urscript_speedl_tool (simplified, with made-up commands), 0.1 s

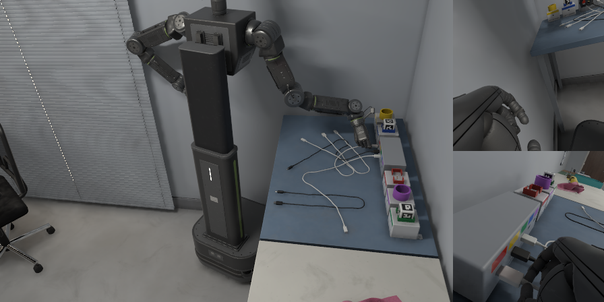R 569 1119 1518, 42 90 -8, -20 1 -98, 0, tips 14 31 90, 16 43 91, 6 38 53, -8 35 48, -18 35 43. L -216 1078 1909, 12 94 -32, -94 0 -33, 13, tips 14 -21 90, 15 -58 91, 6 -37 62, -8 -33 55, -18 -33 50. Base. Camera 1152, -5 58 81, 100 9 0

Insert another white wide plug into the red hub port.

right: speedl(in_tool([0.013, 0.001, 0.009, 0.00, 0.00, 0.00]), a=5)
right: rq_move(255)
right: set_thumb([0.000, 0.000, 0.000])
right: set_index([0.000, 0.000, 0.000])
right: set_middle([0.000, 0.000, 0.000])
right: set_ring([0.000, 0.009, -0.009])
right: set_little([0.000, 0.000, 0.000])
left: speedl(in_tool([-0.001, 0.004, 0.000, 0.00, 0.00, 0.00]), a=5)
left: rq_move(213)
left: set_thumb([0.000, 0.000, 0.000])
left: set_index([0.000, 0.000, 0.000])
left: set_middle([0.000, 0.000, 0.000])
left: set_ring([0.000, 0.000, 0.000])
left: set_little([0.000, 0.000, 0.000])
set_base([0.000, 0.000, 0.00])
